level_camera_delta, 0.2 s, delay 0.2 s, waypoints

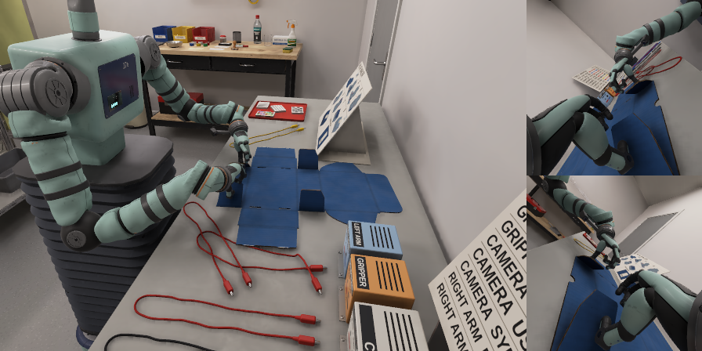R -66 494 787, 23 89 41, 44 -46 77, 27, tips 14 12 91, 14 65 92, 5 36 62. L -54 494 916, 17 88 -44, -32 47 82, 26, tips 14 -12 91, 13 -65 92, 5 -36 62. Base. Camera 532, 0 50 86, 100 -1 0

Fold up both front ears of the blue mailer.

R500505503499500500499t499501500m500500500 L500505497501500500499t499500500i500500500m500500500 B500500500
